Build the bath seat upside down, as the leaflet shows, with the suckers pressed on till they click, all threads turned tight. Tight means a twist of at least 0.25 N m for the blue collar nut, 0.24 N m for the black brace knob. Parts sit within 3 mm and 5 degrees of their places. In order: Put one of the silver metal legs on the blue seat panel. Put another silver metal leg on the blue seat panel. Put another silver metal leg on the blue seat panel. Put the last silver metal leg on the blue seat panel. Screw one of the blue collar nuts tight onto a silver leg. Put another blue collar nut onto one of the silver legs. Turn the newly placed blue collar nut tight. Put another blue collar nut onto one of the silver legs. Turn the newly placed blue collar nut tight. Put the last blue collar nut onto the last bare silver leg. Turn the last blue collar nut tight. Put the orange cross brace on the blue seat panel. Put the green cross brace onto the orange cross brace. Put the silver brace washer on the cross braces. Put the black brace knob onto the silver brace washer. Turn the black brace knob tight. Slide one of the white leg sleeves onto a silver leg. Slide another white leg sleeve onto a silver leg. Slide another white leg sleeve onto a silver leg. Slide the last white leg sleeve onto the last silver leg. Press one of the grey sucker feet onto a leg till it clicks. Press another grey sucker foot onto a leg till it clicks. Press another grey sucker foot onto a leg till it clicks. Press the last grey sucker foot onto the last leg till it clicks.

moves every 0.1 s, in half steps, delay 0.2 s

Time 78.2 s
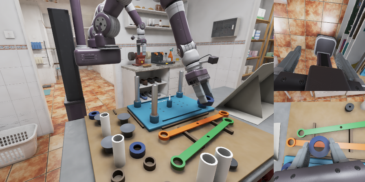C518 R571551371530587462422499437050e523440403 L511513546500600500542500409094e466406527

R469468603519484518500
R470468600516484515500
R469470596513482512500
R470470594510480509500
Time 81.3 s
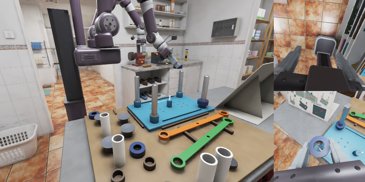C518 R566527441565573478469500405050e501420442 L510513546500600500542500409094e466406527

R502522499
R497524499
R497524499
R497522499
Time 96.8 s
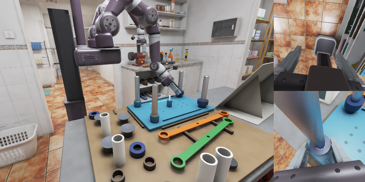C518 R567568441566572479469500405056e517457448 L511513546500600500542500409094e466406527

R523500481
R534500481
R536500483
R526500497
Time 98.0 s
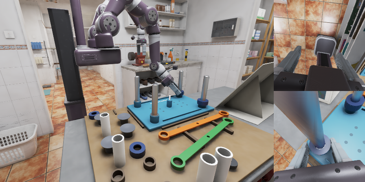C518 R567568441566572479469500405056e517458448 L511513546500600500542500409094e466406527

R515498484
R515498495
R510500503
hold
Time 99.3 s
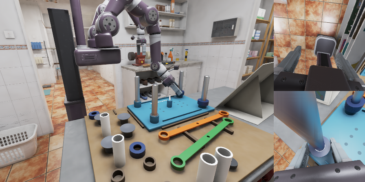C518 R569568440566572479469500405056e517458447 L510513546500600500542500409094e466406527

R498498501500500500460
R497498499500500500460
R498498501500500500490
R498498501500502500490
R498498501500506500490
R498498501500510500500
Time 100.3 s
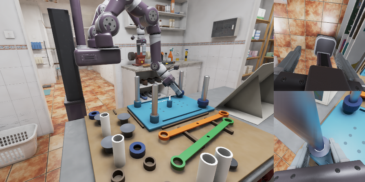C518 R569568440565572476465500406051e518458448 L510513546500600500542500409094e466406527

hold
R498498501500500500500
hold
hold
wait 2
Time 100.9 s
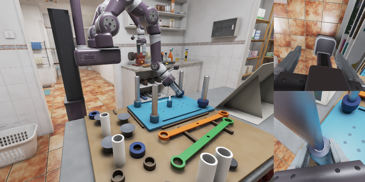C518 R569568440564572474463500407051e518458449 L510513546500600500542500409094e466406527

hold
hold
hold
R497498499500500500521
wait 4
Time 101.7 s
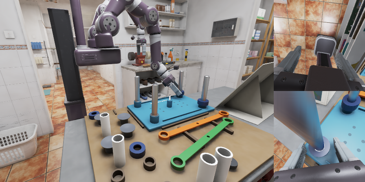C518 R569568440564572474463500407072e518458449 L510513546500600500542500409094e466406527

R491488503500502500500
R477472508500504500500
R462452512501504502500
R450432516501504504500
R455422512508514516500
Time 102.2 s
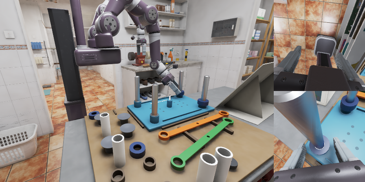C518 R567565441564572474462500408072e516455450 L511513546500600500542500409094e466406527

R467424503516528533500
R476426494521536541500
R477426483523538541500
R471436466525538534500
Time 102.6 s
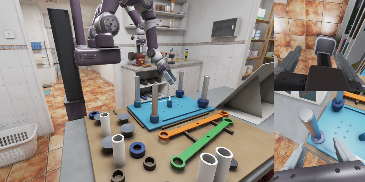C518 R558550443552581472452500412072e511436450 L510513546500600500542500409094e466406527

R462450448522536526500
R456466431518536519500
R452480420514536514500
R452490415510536509500
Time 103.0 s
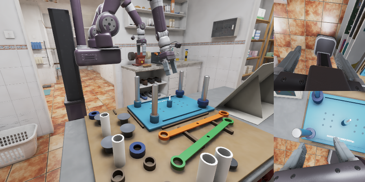C518 R553536437523595478430500428072e513416440 L511513546500600500542500409094e466406527

R452496413504534505500
R452498409496532501500
R452498407490532497500
R451498405487532494500
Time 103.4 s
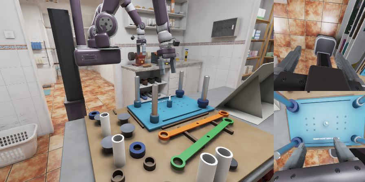C518 R543533419511598482414500449072e512411428 L510513546500600500542500409094e466406527

R450496403483530495500
R451496399480528497500
R450498397477526496500
R450496397477524496500
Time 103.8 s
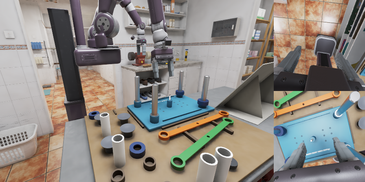C518 R533533398509596472405500470072e504411418 L510513546500600500542500409094e466406527

R449494399477522496500
R446496398478520497500
R446496396478518497500e480516463
R447494396478518499500
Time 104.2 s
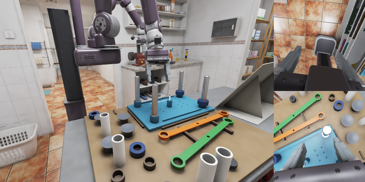C518 R522532376506590457401500487072e496415411 L511513546500600500542500409094e466406527

R450496397481516500500
R449504399483512500500
R448510402485510501500
R450526408487510500500
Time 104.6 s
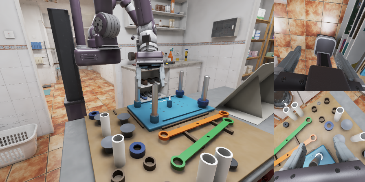C518 R511532354500583445400500500072e491419402 L510513546500600500542500409094e466406527

R457548416
R469572437494504500500
R481590464
R490600484
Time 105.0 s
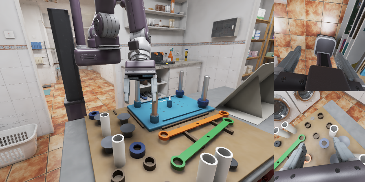C518 R501539334497579439400500506072e488428391 L510513546500600500542500409094e466406527

R495600498
R497584503
R497560503
R497534503
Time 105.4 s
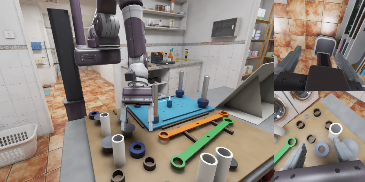C518 R499560329496578438400500507072e490448382 L510513546500600500542500409094e466406527

R499512503
R498502501
hold
hold
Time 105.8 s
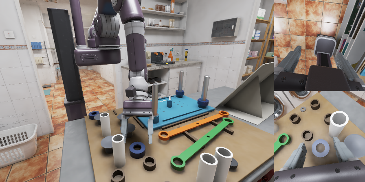C518 R499569329496578437400500507072e492456381 L511513546500600500542500409094e466406527

hold
R499512503498500501500
R499526504498498501500
R499530504
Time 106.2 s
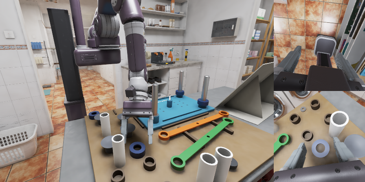C518 R499569329496578437400500507072e492456381 L510513546500600500542500409094e466406527

R499526503
R499516503
R498508501
hold
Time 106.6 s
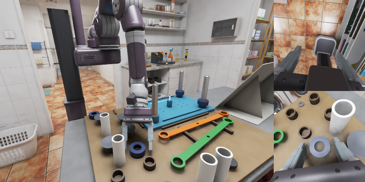C518 R499576329496577437400500506072e493463380 L511513546500600500542500409094e466406527

hold
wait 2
R498498501500500500460
R498498501500500500460
R499498503500500500460
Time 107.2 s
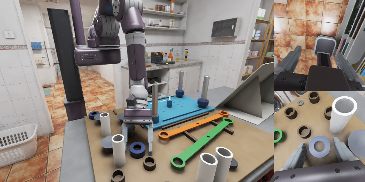C518 R499577329496577437400500506072e493464380 L510513546500600500542500409094e466406527

R500498500500498500490
R498496501500500500490
R498478501500500500490
R499454503
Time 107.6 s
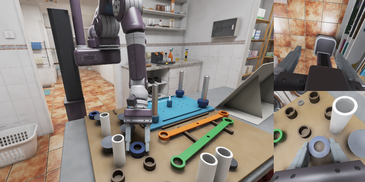C518 R499577329496577437400500505051e493464380 L510513546500600500542500409094e466406527

R497426503
R496406501
R496396501
R496392501
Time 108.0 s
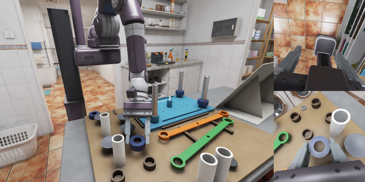C518 R499567330497577437400500505051e491455382 L511513546500600500542500409094e466406527

R497392503500502500500
R501394508
R508402529500504500500
R516414551
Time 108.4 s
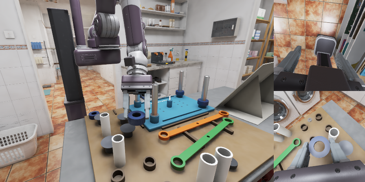C518 R499544330497577437400500505051e487435388 L510513546500600500542500409094e466406527

R526434571501504502500e518432543 Le500502500
R531456587501504502500e533444537 Le500504500
R535474596503504501500e538462540 Le498504501
R537486597502504499500
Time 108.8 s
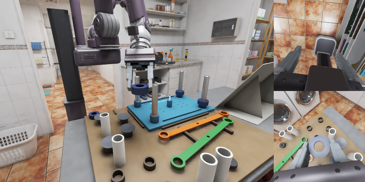C518 R503526340496577436400500507051e486418399 L510513546500600500542500409094e466407527

R537492597500504500500
R535494598503504501500
R535496596503504501500
R533500590502504499500
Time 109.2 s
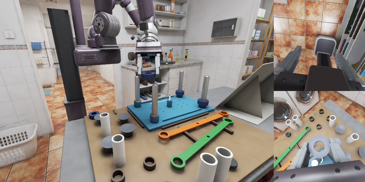C518 R512522361493577436401500510051e494412409 L511513546500600500542500409094e466407527

R526508565
R514516540
R504512518
R499504504
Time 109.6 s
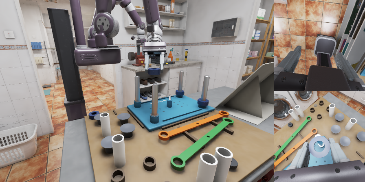C518 R519522380492577437401500513051e500411419 L511513546500600500542500409094e466407527

hold
hold
R497504480
R496510459501502502500
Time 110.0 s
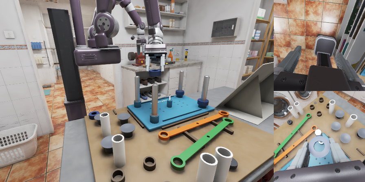C518 R520524382492577437401500513051e502413420 L510513546500600500542500409094e466407527

R492516443
R493518439498500501500
R493520458
R496522482
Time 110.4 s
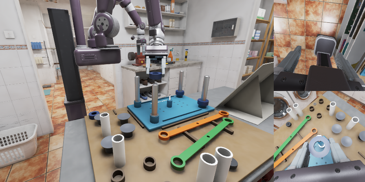C518 R519526374490578438401499514051e503415415 L511513546500600500542500409094e466407527

R497522497
R496524501
R498524501
R498520501
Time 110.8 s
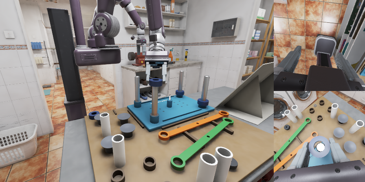C518 R519531368490577437401499514051e506419411 L511513546500600500542500409094e466407527

R498512501
hold
hold
hold
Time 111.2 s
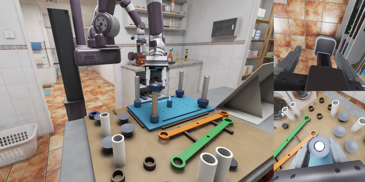C518 R519536368490577437401499514051e508423410 L511513546500600500542500409094e466407527

R497520499
R497544499
R497564499500500500500
R498574501
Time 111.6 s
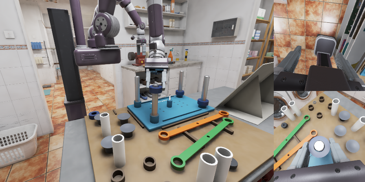C518 R519539368490577437401499514051e509425410 L510513546500600500542500409094e466407527

R498580501
R499578503
R499564503
R498546501
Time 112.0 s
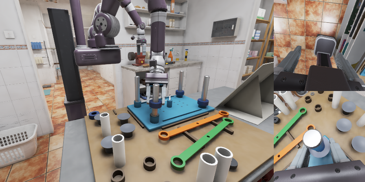C518 R519556368490577437401498514051e516440408 L511513546500600500542500409094e466407527

R498528501
R498512501
R500504500499514498500
R500500500500530500500
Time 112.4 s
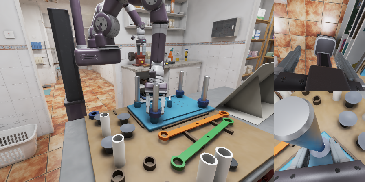C518 R518565368490577437401499514051e519451407 L510513546500600500542500409094e466407527

R501500502500536500500
R501500502500532500500
R501500502500520500500
hold
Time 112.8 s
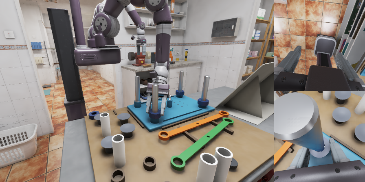C518 R518565368477577440406499535051e522451406 L510513546500600500542500409094e466407527

hold
hold
R498498501
hold
hold
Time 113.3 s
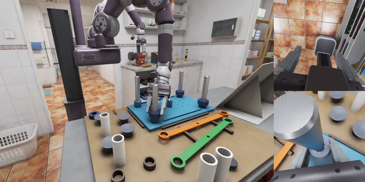C518 R518565368473577442409499541051e523452406 L510513546500600500542500409094e466407527

hold
R498498501
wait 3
R498498501500500500510
R498498501500500500505
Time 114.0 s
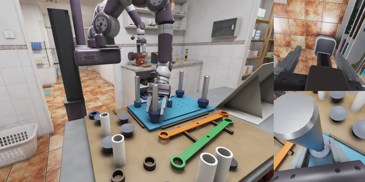C518 R518565368474577442409499540051e523452406 L511513546500600500542500409094e466407527

hold
hold
hold
R498502501498498501500
R499506504494494500500
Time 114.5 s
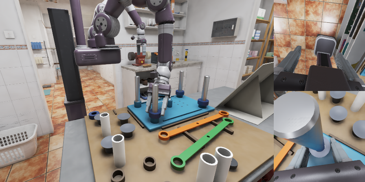C518 R518565368474577442409499540056e523452406 L511513546500600500542500409094e466407527

R502506510490492502500
R502502512491492503500
R498500511492492503500
R490498508496492501500
